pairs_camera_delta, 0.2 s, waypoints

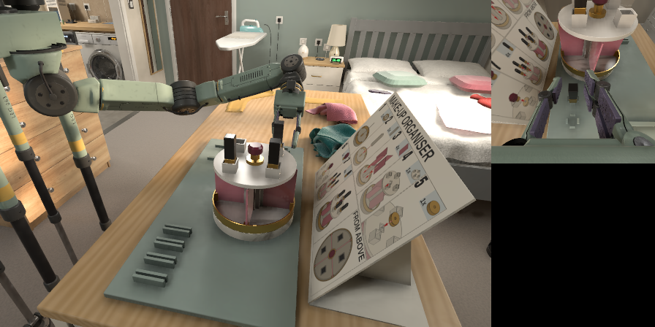R 105 -62 738, -17 90 -40, -98 -11 16, 38. Base. Camera 458, 1 -85 -52

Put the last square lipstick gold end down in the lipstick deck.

position x=-4 y=+39 z=+7 rotation rx=+0.4 ry=-0.2 rz=-0.1 grip=-9 | base forward=+0 left=+0 turn_left=+0.0
